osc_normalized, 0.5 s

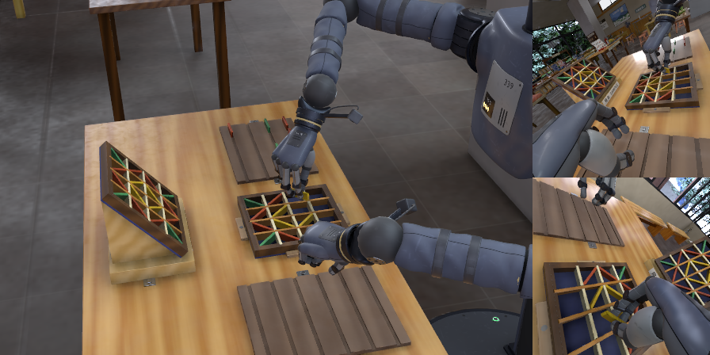R 519 -89 61, 2 1 -100, 73 68 2, 1, tips 15 38 124, 24 53 125, 6 54 125, -10 43 56, -22 42 51. L 541 203 93, -1 -34 -94, -58 77 -27, 24, tips 15 -27 124, 24 -66 125, 6 -66 126, -10 -40 66, -21 -39 60. Base. Camera 832 1222 929, -16 -84 -53, -98 20 -3

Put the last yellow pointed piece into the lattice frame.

[-0.008, 0.040, -0.088, -0.005, -0.007, 0.021, 1.00, 0.000, 0.000, 0.000, 0.000, 0.000, 0.000, 0.000, 0.000, 0.000, 0.000, 0.000, 0.000, 0.000, 0.000, 0.000, 0.000, 0.000, 0.000, 0.000, 0.000, 0.000, 0.51, 0.000, 0.000, 0.000, 0.000, 0.000, 0.000, 0.000, 0.000, 0.000, 0.000, 0.000, 0.000, 0.000, 0.000, 0.000, 0.000, 0.000, 0.000]
